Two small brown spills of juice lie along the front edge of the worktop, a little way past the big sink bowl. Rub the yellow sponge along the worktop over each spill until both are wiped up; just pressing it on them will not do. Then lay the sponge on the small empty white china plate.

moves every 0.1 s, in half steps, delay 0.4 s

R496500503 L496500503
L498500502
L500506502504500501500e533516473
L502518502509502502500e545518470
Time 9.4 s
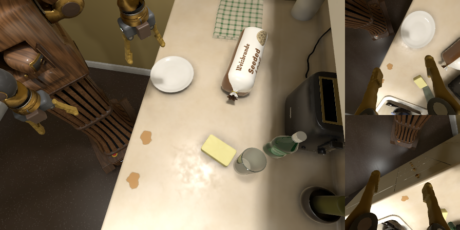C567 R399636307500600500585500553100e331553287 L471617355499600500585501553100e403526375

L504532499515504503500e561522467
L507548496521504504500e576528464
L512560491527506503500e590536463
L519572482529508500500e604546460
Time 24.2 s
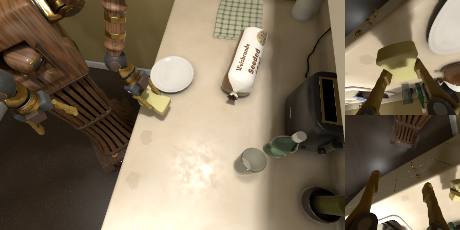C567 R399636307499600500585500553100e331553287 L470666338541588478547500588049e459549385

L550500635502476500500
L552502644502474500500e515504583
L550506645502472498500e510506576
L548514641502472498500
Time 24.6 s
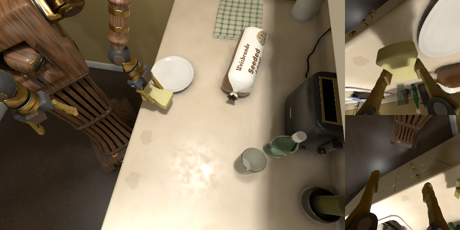C567 R399636307499600500585500553100e331553287 L473666346542588479543501590049e461549391

L541536618504478497500
L531558590
L520568557
L511562532
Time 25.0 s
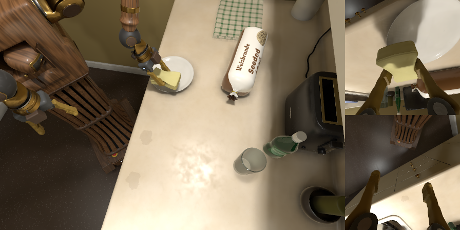C567 R399636307499600500585500553100e331553287 L482667367544588485530501595049e464550410

L502542518
L500520512
hold
L500502508
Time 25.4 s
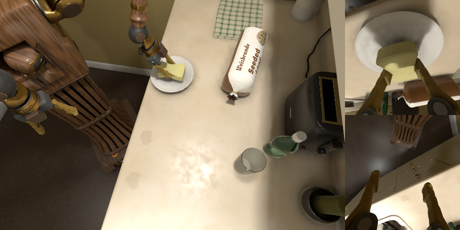C567 R399636307500600500585500553100e331553287 L486675380546588490523500597049e467557421

hold
hold
L499498504
hold
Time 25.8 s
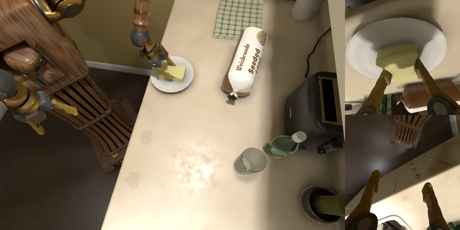C567 R399636307500600500585500553100e331553287 L487679381546588490523500597049e470563423

L499498506
hold
L499498506500500500540
L499498506500500500540
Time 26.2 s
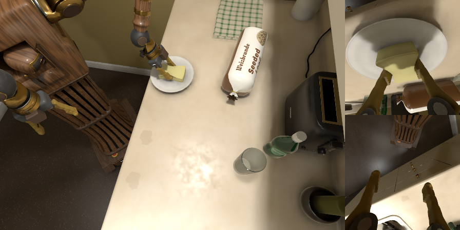C567 R399636307500600500585500553100e331553287 L487679381546588490523500597049e471563423

L499498506500500500538
hold
hold
hold
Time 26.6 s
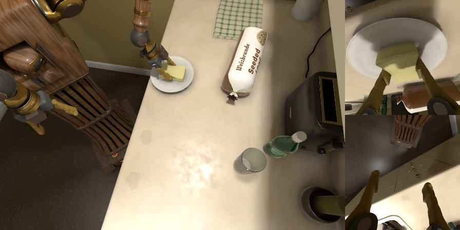C567 R399636307500600500585500553100e331553287 L487679381546588490523500597061e471563423

hold
L500478508
L500452508500500500500
L504416507
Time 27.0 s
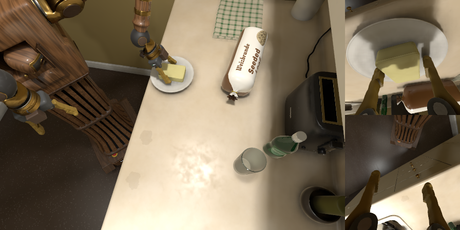C567 R399636307499600500585500553100e331553287 L487679381546588490523500597092e471563423

L507388505e425382454
L509386504e413382446
L511400504e418400441
L507432505e444436444
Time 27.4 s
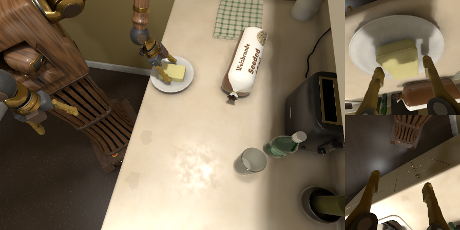C567 R399636307499600500585500553100e331553287 L487675381546588489523500597092e469560423

L505462505e473466448
Le495488454
hold
hold
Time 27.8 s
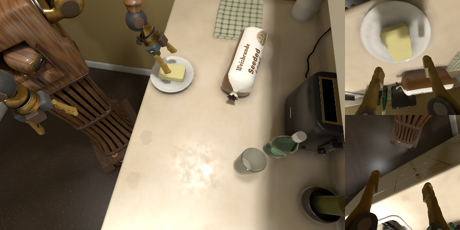C567 R399636307499600500585500553100e331553287 L488659380546588489523500597092e456543421

hold
L500498508
hold
hold
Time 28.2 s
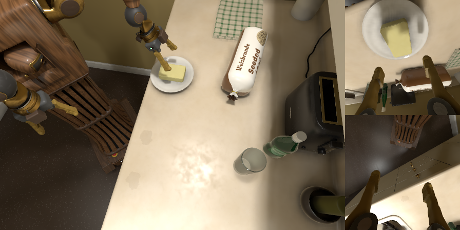C567 R399636307499600500585500553100e331553287 L489656380546588490523500597092e451538420

hold
hold
L499498506
hold
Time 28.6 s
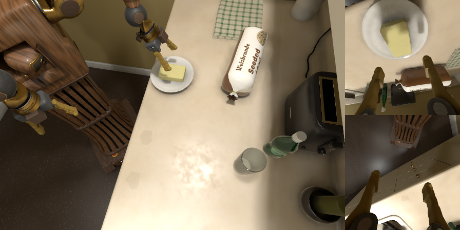C567 R399636307499600500585500553100e331553287 L489656380546588490523500597092e451538420

hold
hold
hold
hold
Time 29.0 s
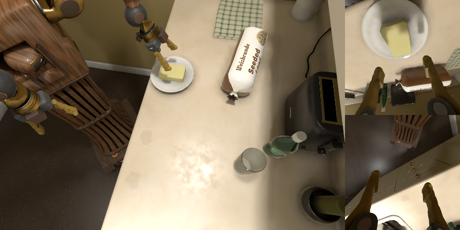C567 R399636307499600500585500553100e331553287 L489656380546588490523500597092e451538420

hold
hold
hold
hold
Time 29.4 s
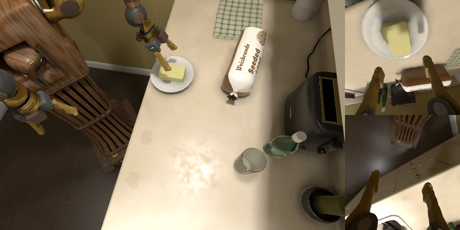C567 R399636307499600500585500553100e331553287 L489656380546588490523500597092e451538420

hold
hold
hold
hold
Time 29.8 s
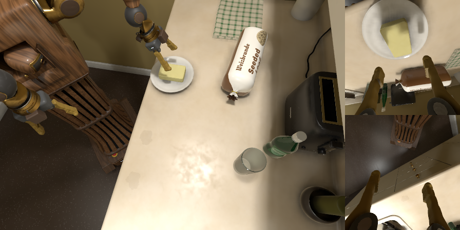C567 R399636307499600500585500553100e331553287 L489656380546588490523500597092e451538420

done
